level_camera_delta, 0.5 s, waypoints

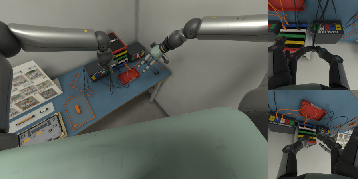R 78 481 497, -55 80 24, -41 -1 -91, 19, tips 0 -19 145, 23 103 129, 0 18 147, -23 102 129. L -201 519 497, -25 81 54, -89 4 -46, 5, tips 0 14 143, 23 -78 145, 0 -9 143, -23 -78 145. Base. Camera 756, 0 88 48, 100 0 0

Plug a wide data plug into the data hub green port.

R589464499502483502499t500500500i500500500m500500500r500500500 L569538563500494501495t500467480i500500500m500546457r500500500 B500500500
